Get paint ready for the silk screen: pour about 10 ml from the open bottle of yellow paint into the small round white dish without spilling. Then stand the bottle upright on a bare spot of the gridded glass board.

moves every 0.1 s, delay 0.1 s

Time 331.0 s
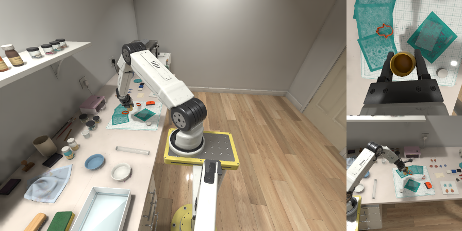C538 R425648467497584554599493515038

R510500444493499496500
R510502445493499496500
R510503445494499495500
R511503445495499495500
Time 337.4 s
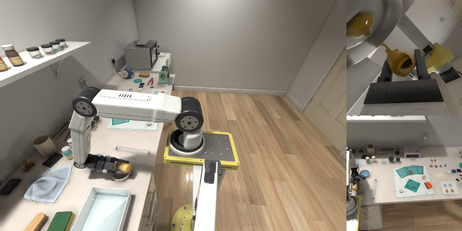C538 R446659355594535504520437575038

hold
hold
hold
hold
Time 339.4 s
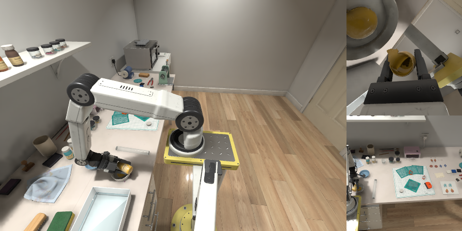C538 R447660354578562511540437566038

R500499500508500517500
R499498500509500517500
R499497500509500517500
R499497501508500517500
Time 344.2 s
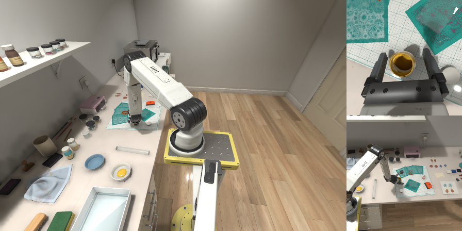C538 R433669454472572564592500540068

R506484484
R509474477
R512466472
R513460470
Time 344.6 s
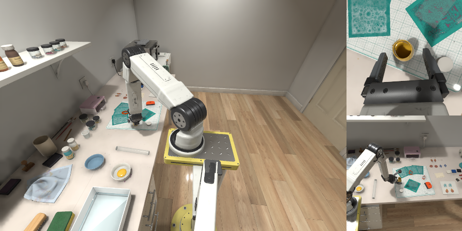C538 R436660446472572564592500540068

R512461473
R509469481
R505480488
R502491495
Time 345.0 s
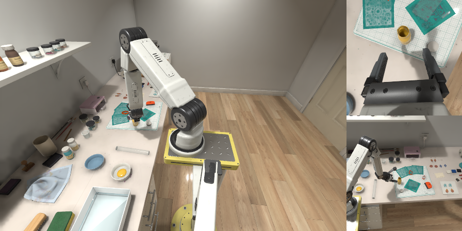C538 R441645436472572564592500540068

hold
hold
hold
R500500500
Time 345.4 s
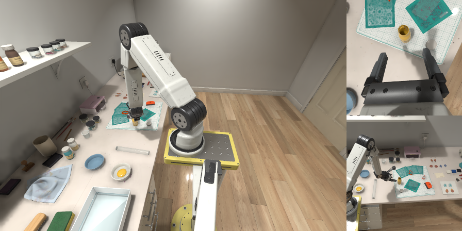C538 R441644435472572564592500540068

hold
hold
hold
hold
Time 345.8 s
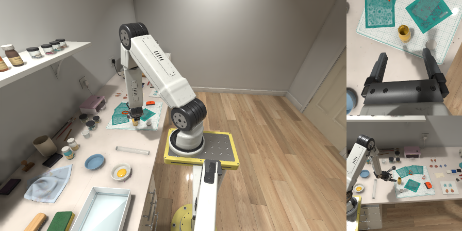C538 R441644435472572564592500540068

hold
hold
hold
hold
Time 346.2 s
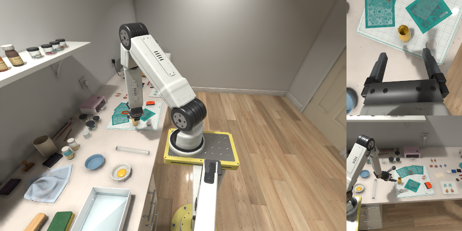C538 R441644435472572564592500540068

hold
hold
hold
hold
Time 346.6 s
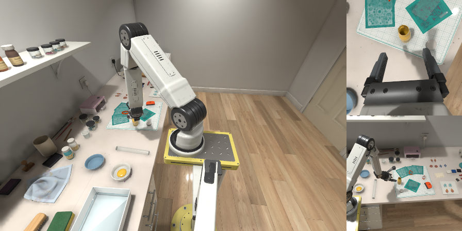C538 R441644435472572564592500540068

done
